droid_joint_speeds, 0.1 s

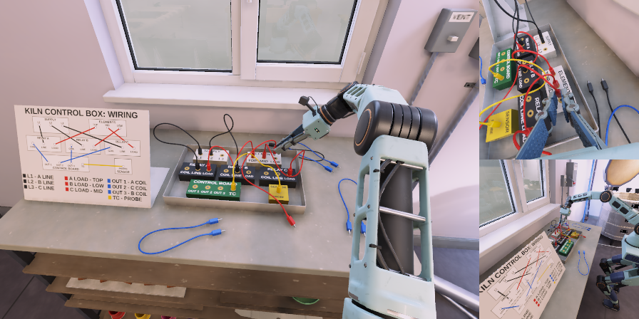R joints 14 57 4 53 39 78 -106, 695 53 88, 6 67 -74, 99 -10 -1, 11. Torso joints 242. Base. Camera 5 142 589, 77 6 -63, 8 -100 0

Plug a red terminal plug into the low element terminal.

[0.00, 0.00, 0.00, 0.00, 0.00, 0.00, 0.00, 1.00, 0.000, 0.000, 0.000, 0.00]
